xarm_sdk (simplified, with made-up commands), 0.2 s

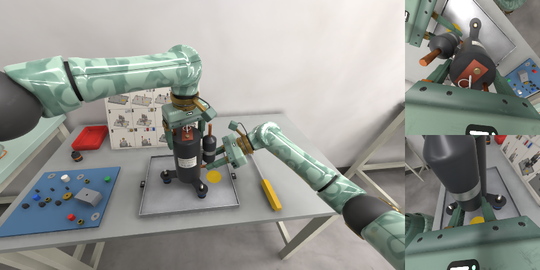R 560 -72 102, 1 87 -49, 100 0 1, 35. L 561 -1 212, 3 4 -100, -42 91 2, 89. Base. Head -6 39. Camera 195 -9 527, 77 -9 -64, -11 -99 0
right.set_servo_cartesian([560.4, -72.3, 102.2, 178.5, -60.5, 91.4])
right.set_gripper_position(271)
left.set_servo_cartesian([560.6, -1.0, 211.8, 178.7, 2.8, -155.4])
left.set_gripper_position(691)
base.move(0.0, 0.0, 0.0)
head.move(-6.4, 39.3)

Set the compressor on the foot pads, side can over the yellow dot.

right.set_servo_cartesian([559.6, -70.2, 107.5, 178.2, -60.8, 91.7])
right.set_gripper_position(249)
left.set_servo_cartesian([557.3, -3.7, 216.1, 178.5, 2.4, -155.9])
left.set_gripper_position(613)
base.move(-0.1, 0.0, 0.0)
